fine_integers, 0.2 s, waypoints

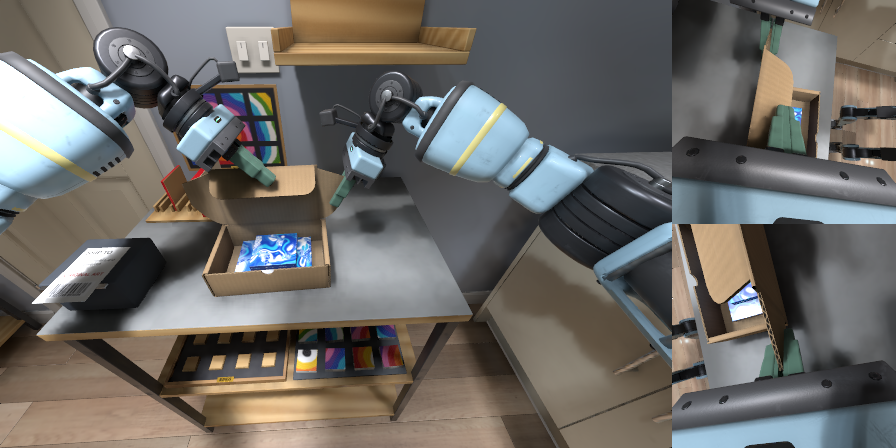R 645 -77 918, 5 45 -89, 100 -10 1, 2. L 618 48 992, -7 -66 -74, -99 11 0, 0. Base. Camera 235 -13 1195, 76 -12 -64, -15 -99 0
64504,-7693,91824,-20612,-18710,-5060,241,61811,4796,99245,16809,-18780,6431,0,0,0,0

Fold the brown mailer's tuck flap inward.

64495,-7775,91817,-20598,-18667,-5040,0,62284,6539,102551,16870,-18794,6364,22,0,-17,-1
